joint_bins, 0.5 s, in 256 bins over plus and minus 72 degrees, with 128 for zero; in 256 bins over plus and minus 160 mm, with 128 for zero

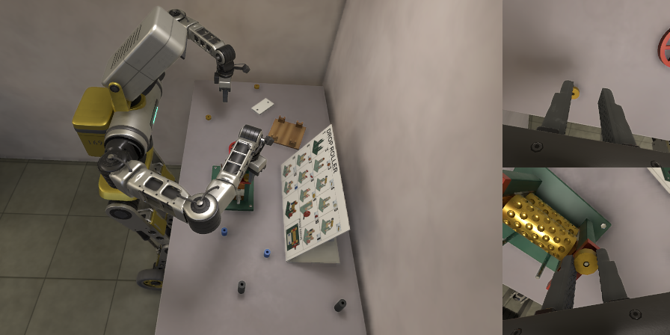R joints 97 33 -91 104 96 -91 -164, 424 -105 175, 0 0 -100, 81 -59 0, 24. L joints 110 83 -107 129 -87 90 48, 319 320 152, 0 0 -100, 2 -100 0, 29. Torso joints 442. Base. Camera 393 -799 1166, 4 59 -80, 100 2 6

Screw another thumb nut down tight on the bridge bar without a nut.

131 128 125 128 130 130 197 0 128 128 128 128 128 128 128 68 127 128 128 128
